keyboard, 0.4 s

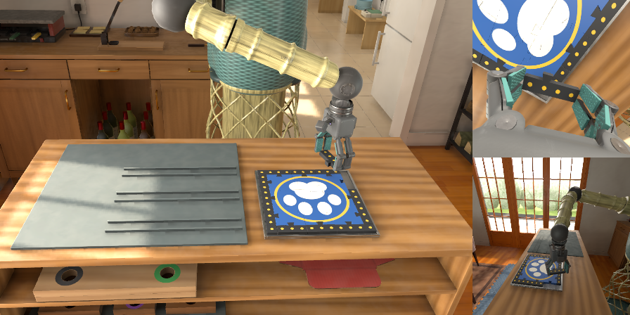R 296 646 1034, -1 100 1, -35 -1 93, 94. Base. Camera 725, 1 53 85, 100 -2 0

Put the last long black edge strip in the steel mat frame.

> d40 f26 s16 e15 x9
